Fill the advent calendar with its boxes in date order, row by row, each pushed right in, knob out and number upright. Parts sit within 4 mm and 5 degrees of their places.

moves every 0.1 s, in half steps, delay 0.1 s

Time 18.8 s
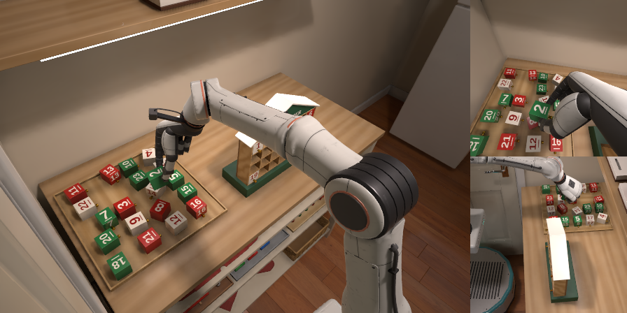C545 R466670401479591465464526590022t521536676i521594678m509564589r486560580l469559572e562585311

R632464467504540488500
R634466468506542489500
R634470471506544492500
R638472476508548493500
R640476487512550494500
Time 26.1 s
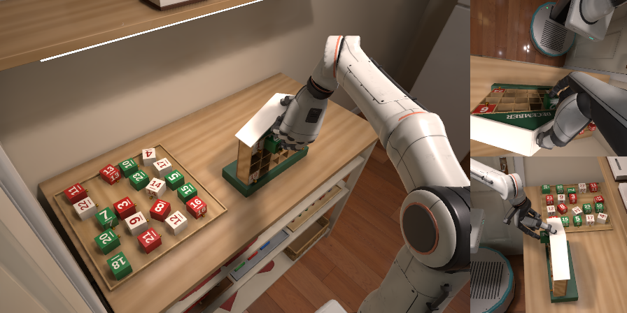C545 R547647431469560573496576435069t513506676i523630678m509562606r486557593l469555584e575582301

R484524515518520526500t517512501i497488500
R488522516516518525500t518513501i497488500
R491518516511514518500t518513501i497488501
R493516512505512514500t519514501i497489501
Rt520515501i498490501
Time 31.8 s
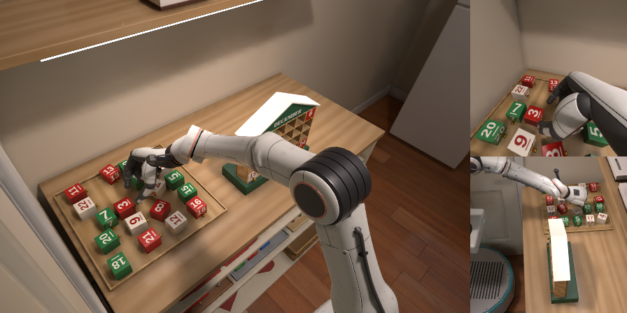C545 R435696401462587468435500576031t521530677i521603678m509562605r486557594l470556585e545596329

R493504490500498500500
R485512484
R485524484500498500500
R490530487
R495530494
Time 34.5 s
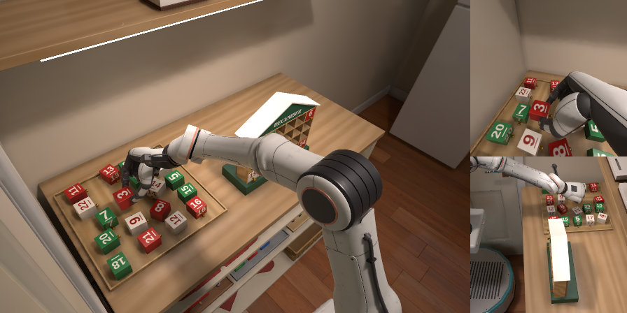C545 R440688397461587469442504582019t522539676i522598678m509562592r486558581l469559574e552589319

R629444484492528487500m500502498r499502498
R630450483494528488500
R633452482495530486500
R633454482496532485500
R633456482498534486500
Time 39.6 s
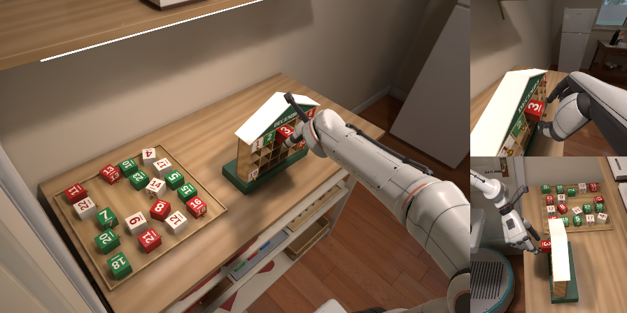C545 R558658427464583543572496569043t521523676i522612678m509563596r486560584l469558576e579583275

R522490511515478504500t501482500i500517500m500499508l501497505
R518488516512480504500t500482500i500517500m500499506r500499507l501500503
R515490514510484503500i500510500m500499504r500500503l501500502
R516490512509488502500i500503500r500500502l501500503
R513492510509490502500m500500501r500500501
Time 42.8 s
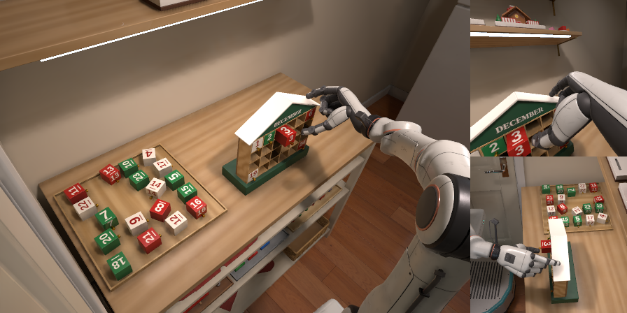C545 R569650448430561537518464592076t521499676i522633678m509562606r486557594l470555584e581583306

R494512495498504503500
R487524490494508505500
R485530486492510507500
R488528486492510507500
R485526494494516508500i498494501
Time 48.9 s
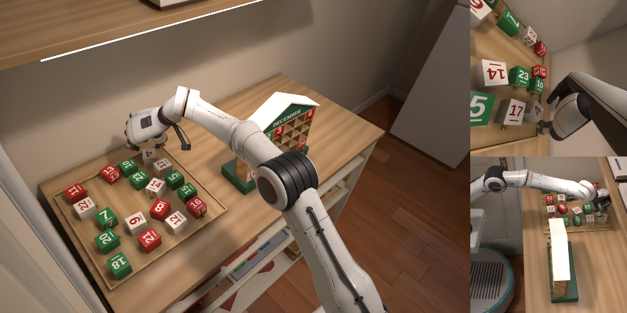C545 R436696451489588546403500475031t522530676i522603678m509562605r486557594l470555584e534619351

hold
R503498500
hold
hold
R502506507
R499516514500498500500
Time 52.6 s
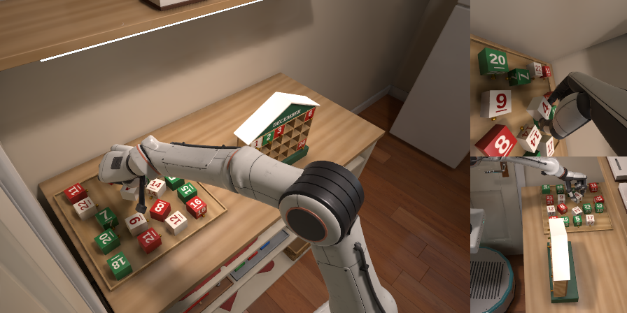C545 R433696403508588547401501515022t521536676i521595678m509564589r486561579l469559573e539594318

R504548491
R502542497
R503524500
hold
hold
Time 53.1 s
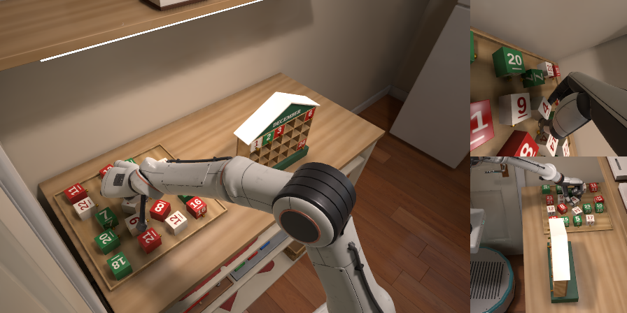C545 R433704402508588546401500517022t521536676i521595678m509564589r486561579l469559573e537595319

R503500500t502518496i503482496
Rt501505499i501495499
Rt500499500i500501500
Rt500499500i500501500
Rt500498500i500501500
Rt500498500i500502500
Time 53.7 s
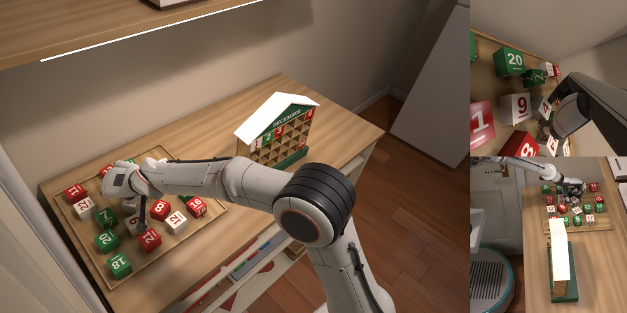C545 R433705402508588546401500517026t521533676i521598678m509564589r486561579l469559573e537596319

Rt500495500i500506500m500499503r500499502l500499502
Rm500499508r500498506
Rt500498500m500499508r500495507l501498507
Rm499500509r500498508l501499505
Rm499500508r500500505
R503498500497500500500m500500503r500501505l500500502
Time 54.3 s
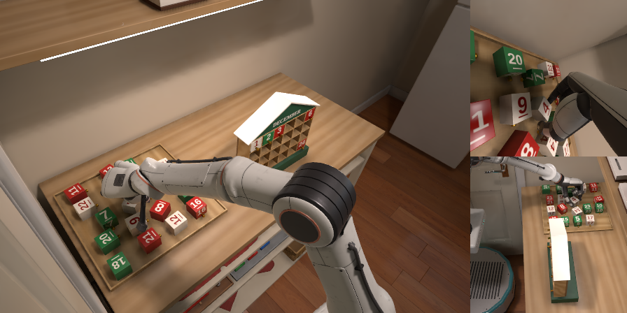C545 R433705402508588546401500517032t521529676i521603678m509562600r486557589l469557579e537596319

R504498501493500500500m500500503r500500503l500500502
R506496505487500500500m500500503r500500503l500500502
R504494505482500504500r500499502l501500502
R502494507475500506500l501500502
R502494507471500506500
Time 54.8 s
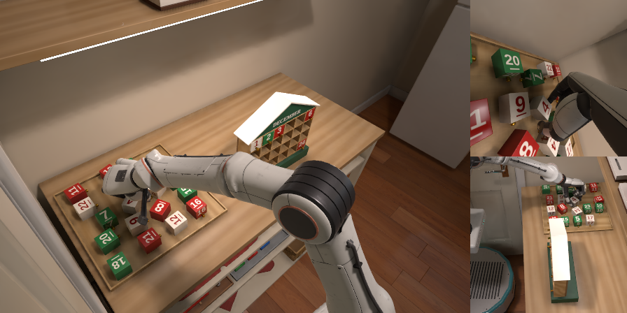C545 R433705402507593536401500517032t521530676i522604678m509562605r486557594l469557582e537597323

R503494510462500507500l500499501
R504496511448500509500l500499501
R505496516439500512500
R504496518434500511500l501499501
R506498519436500512500
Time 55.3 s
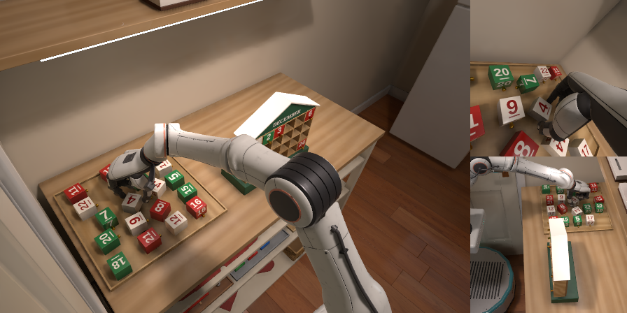C545 R433704403499600493401500517032t521530676i522604678m509562605r486557594l469556584e534607338

R508500516442500511500
R508502513451500508500
R505502506466500505500
R505502504480500503500
R503500500490502503500
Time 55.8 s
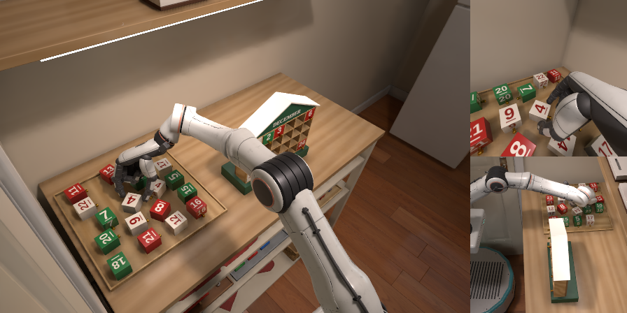C545 R433704404492588453401500516032t521530676i522604678m509562605r486557594l470555585e532623353

R503500500
R503500500498500499500
hold
hold
Rt501504501i500495500
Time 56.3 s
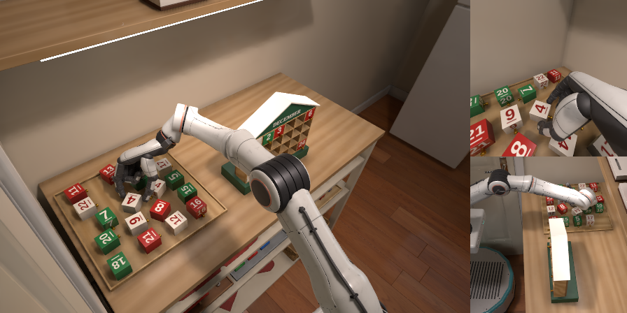C545 R434704404491586450401500517032t521530676i522604678m509562605r486557594l470555585e531624353

Ri500494500
Rt500505500i499494500
Rt500506500i500494500
Rt500506500i500493500
Rt500503499i500495499
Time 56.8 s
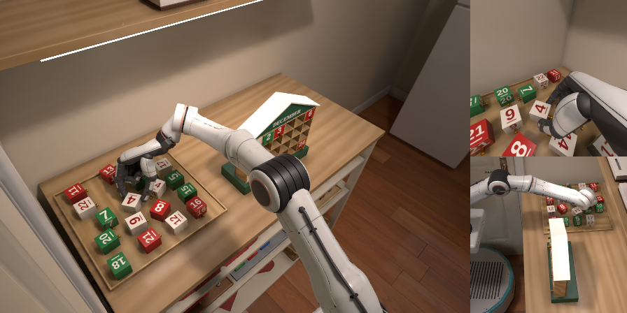C545 R434704404491586450401500517023t521535677i521597679m509562605r486557594l470555585e531624353

Rt501512496i502486496m500500497r500501497l500501498
Rt502522494i503477493m500500495r500500496l501500496
R503490500t502527493i503475492r500500496l501501496
R503472500t502527493m500500495r500500496l501501496
R504452498501504498500i504475493m500500496r500500496l501501496
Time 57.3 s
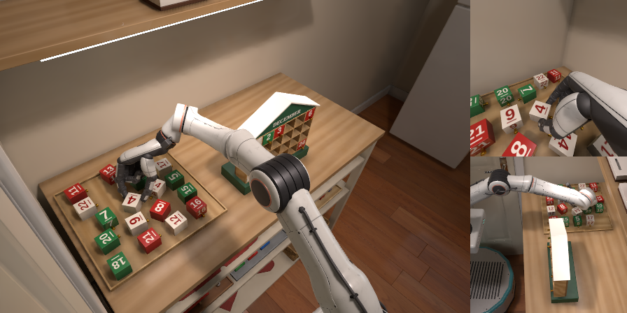C545 R434703404492586450401500517021t521536676i521595678m509562600r486557590l470556580e532623353

R511438496502512494500m500500496r500501496
R528430493501520488500m500500496r500501496l500501497
R556434489499530482500m500500496r499501496l500501497
R578438486498538479500m500500496r499501496l500501497
R593442482500540477500m500501496l500501497
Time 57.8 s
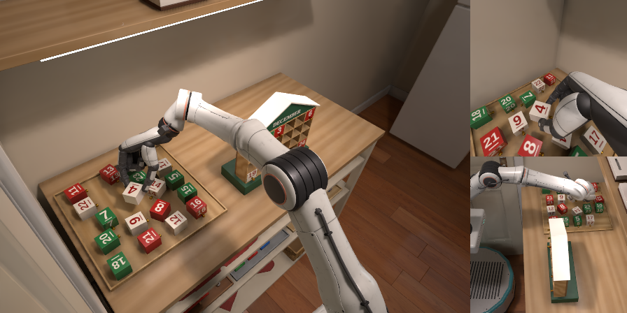C545 R442687402491587452407510535021t521536676i522595678m509562593r486558583l470558575e541605341

R603444479500540477500m500501497r500502498l500501498
R612446477500540477500
R618448476501542478500t503527493m500501499r500502499l500501499
R622450474503544480500
R629450471503546482500i503474492r499502499
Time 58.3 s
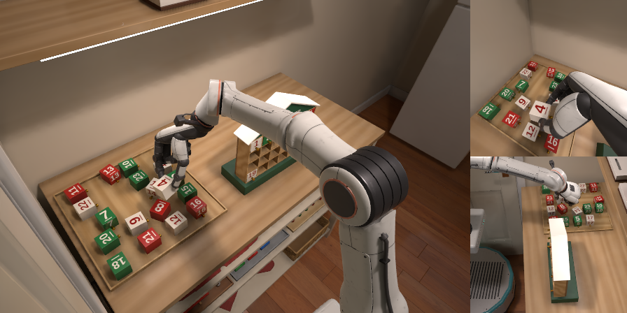C545 R470673397488589456432525569021t521536676i522595678m509564589r486560580l469560572e561586316

R633452472503548482500
R635454473505550484500
R633458479508550486500
R637462487511554488500
R638468506512556491500
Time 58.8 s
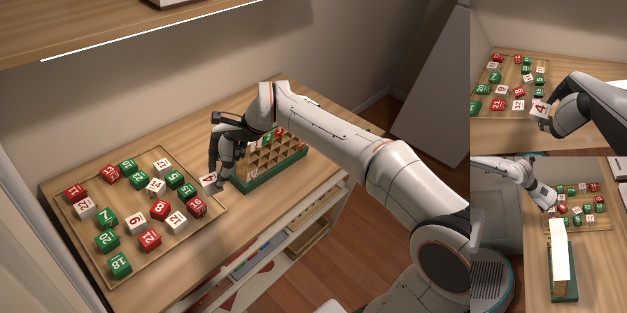C545 R505661390478593469475525594022t521536676i521595678m509564589r485561580l469560572e580582285

R631476528513556492500
R626484552516558492500
R616490569516556495500
R611494583517554498500
R605498591518552499500
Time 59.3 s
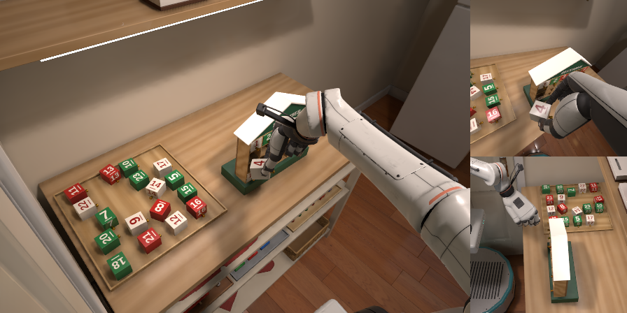C545 R538656403470595496527512595022t521536676i521595678m509564589r485561580l469560572e581584273

R597502595520552503500
R587504595522550507500
R575506594523546510500
R556508582523538512500
R535508566520532513500
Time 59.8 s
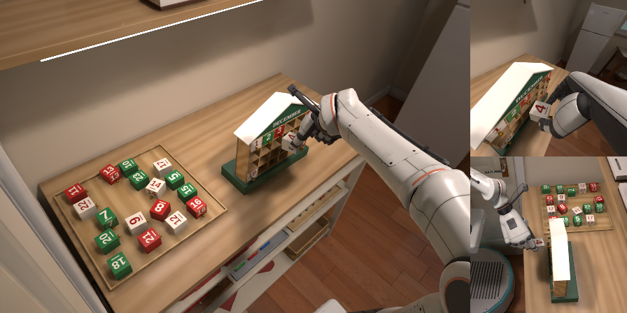C545 R561657429468591526566501576022t521536676i521595678m509564589r485561580l469560572e577582283

R513504542514520511500
R500500523510512507500
R498498509
hold
hold
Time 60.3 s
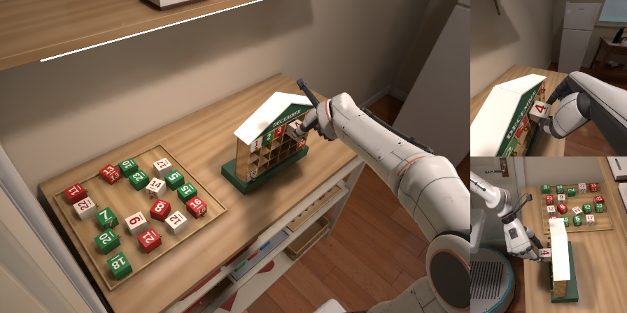C545 R564658437465585539575500566022t521536676i521595678m509564589r485561580l469560572e577582287

hold
R499500502501498498500
R495502504502498497500
R492502507
R491500508
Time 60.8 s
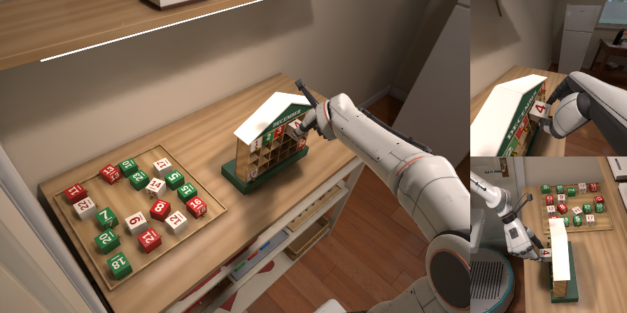C545 R563658438467586540574498567022t521536676i521595678m509564589r485561580l469560572e577582288

R491500508500502500500
R492500507500504500500
R494502505
hold
hold
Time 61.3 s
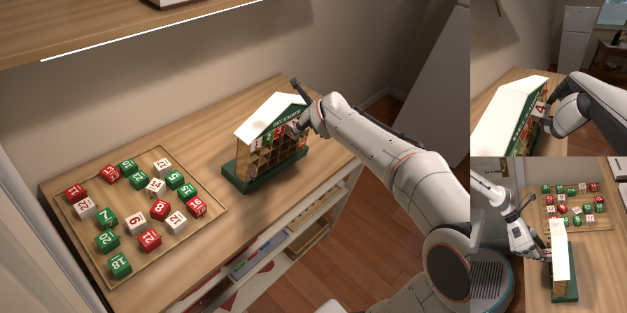C545 R562658439467586540576498565021t520536676i521595678m509564589r485561580l469560572e576582289

R499502502t503520495i503480495
R500500500t501507499i501493499
R501500498t500499500i500501500
R504500495500502500500t500499500i500501500
R512502484500506503500t500498500i500501500
R519500474500510507500t500498500i500501500
R517494470500516510500t500495500i500505500m500499502r500499502l500499502
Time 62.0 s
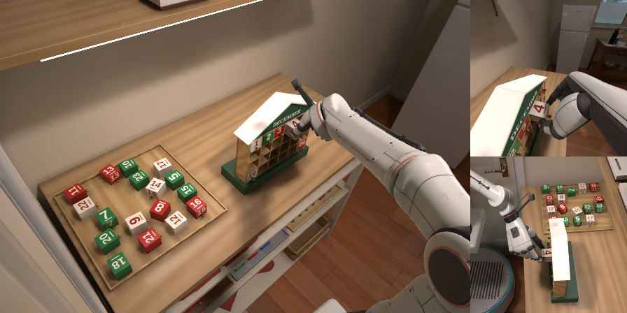C545 R564658437467585542578500562026t520534677i521598679m509564589r485561580l469560572e577582286

R506490469500522513500t501490500i501511499m500499508r500500505
R482480464499534522500t501486500i501515499m500499508r500499506l500498505
R460470460497548530500t501484500i500516500m500500509r500499504l501497508
R445462454498556536500t501483500i500516500m500499508r501496506l501499505
R442460454498558536500t500483500i500516500m500499506r500497506l501501504
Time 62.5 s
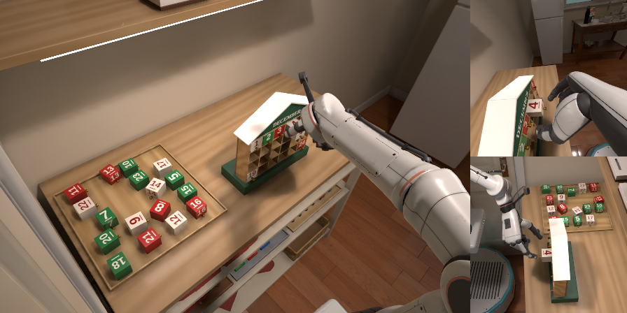C545 R558652427466577555593519531056t521513677i521620678m509562601r486558587l469556580e580583280

R449466462496550532500t500489500m500499504r500498505l501500502
R458476473495538526500r500500503l500500502
R465494496497524518500r500501502l500499502
R472508521498510509500
R477514530499504504500r500500501l501499501
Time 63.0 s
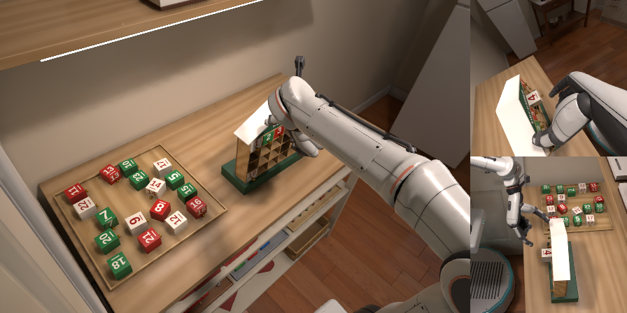C545 R547647424471571564593538500072t521502677i521630678m509561605r486557593l469556583e579582286

R484512525l501499501
R493506512
hold
R501498498
hold
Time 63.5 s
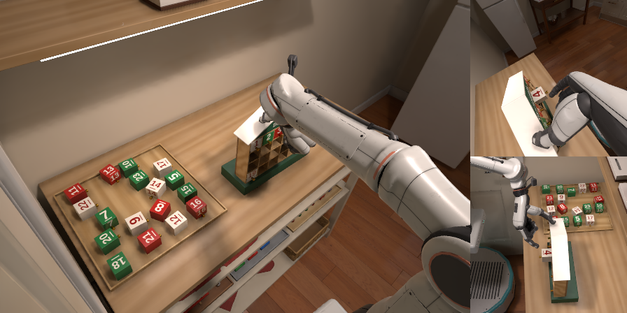C545 R545649428471571564592539499072t521502677i521630678m509561605r486557594l470555584e577582290

R499500502
R498510509502496494500
R501520516505494486500
R506528512509490484500
R511532506510486483500
R511530508510480490500t497507501
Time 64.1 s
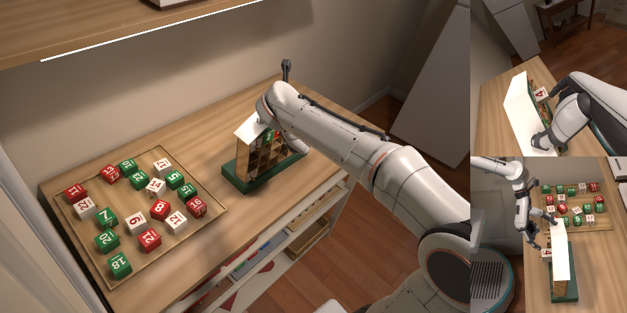C545 R546652430472569566595531508079t526495676i521630678m509561605r486557594l470555584e577582290

R506528515508476499500t492511501
R503522520505476504500t488513501
R499518522504476505500t485516501
R496518525506474505500t484518501i504493502
R498520526508470506500t483519501i504491503
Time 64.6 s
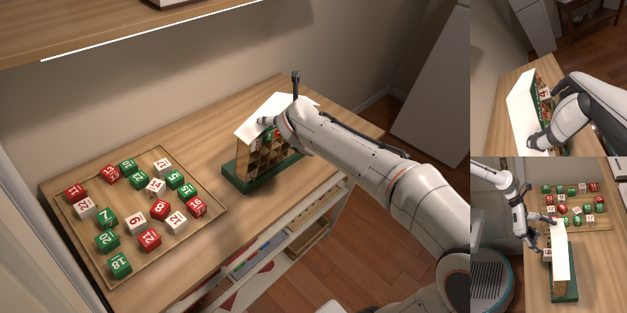C545 R546653433455563564589534529084t529494676i518637676m509561605r486557594l470555584e579582284

R499520524511470506500t483520501i505490503
R499520522510472503500t482521500i505490502
R498518519510476500500t482522500i506491501
R499518514507484498500t481524500i506491501
R500516510505490496500t480525500i506491502
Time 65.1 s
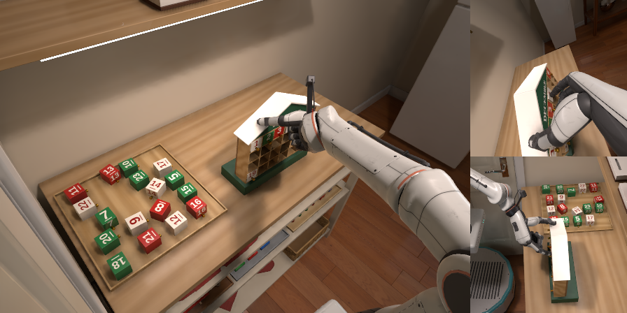C545 R545654436439555558580538547080t527495676i519633677m509561605r486557594l470555584e578582283

R498516509504492495500t480526500i507490502
R498510503498502496500t479528499
R499500494491512498500t479529499
R500480480490514503500t481530499i505490501
R501468468491510506500t486527499
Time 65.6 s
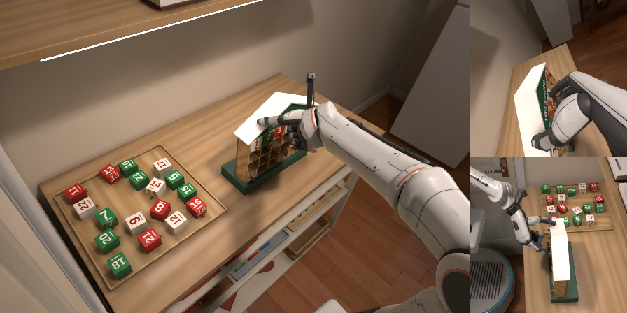C545 R544652435443556560582543538070t516502676i525626679m509561605r486557594l470555584e579582282

R504476475t493520499i498503500
R502492491498498499500t498509499i496507499
Rt500500501i496507499
Rt502495501
Rt505491501
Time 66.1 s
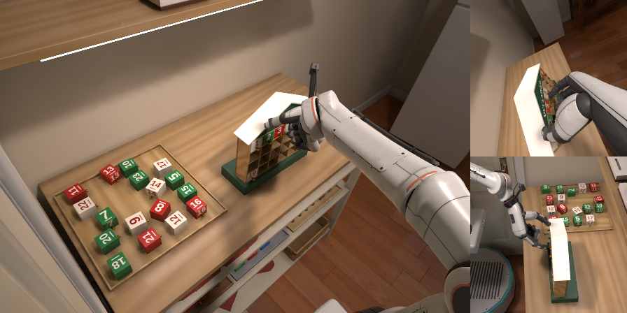C545 R544648431444557559582546533052t506522676i522630678m509561605r486557594l470555584e580583279

Rt507489501
Rt512486501
Rt510489500
Rt507493500
R504496495t503501500i500496500
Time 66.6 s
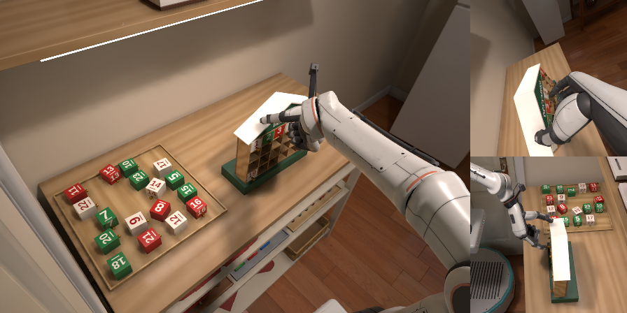C545 R544648431444557559582546534069t520505677i522630678m509561605r486557594l470555584e579583279

R512490481t501509500i500490500
R517484468500496497500t500510500i499488500
R512482461500486487500t500510500i500488500
R495478456501472476500t500509500i500488500
R462470444502454464500t500509500i500488500
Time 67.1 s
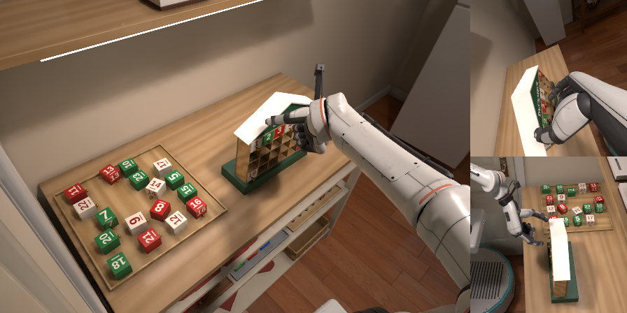C545 R546645424443561555582540540051t521515677i521615678m509561605r486557594l470555584e582585271

R428466436503440460500t500509500i500488500
R400472443502432461500t500509500i500495500
R384492458501428466500t500499500i500498500
R372518474500426470500t501507499i501490499m500500498r500500498l500500499
R364540488500428473500t500503500i500498500m499500500r499500500l501500500
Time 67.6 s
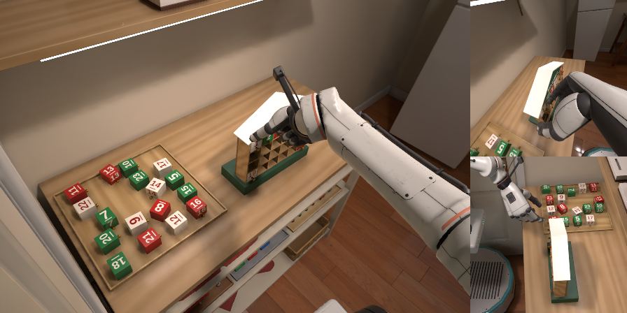C545 R523640409446581523555514582035t521525677i522603678m509561605r486557594l470555584e586585272

R367556501501432476500t500505500l500500501
R370566507502432477500r500500501l500500501
R374574515504434478500
R382582524506436479500t500501500
R394592538510436480500
